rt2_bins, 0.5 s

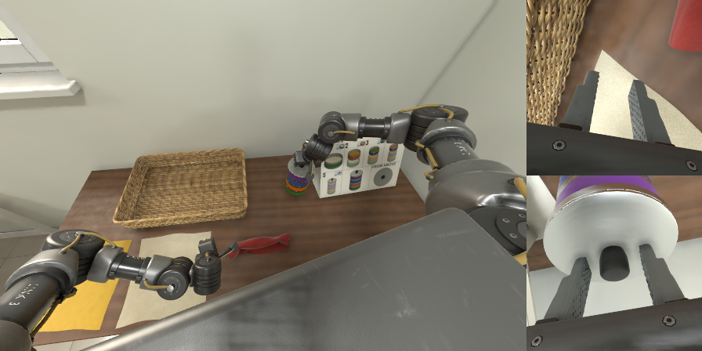R 554 -352 196, 42 -9 -91, 21 98 0, 48. L 366 99 95, 62 2 -79, -79 -1 -62, 30. Base. Camera 120 -24 814, 56 -19 -81, -32 -95 0

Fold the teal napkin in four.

0 89 142 164 133 115 113 143 128 128 128 128 128 128 184 128 128 128
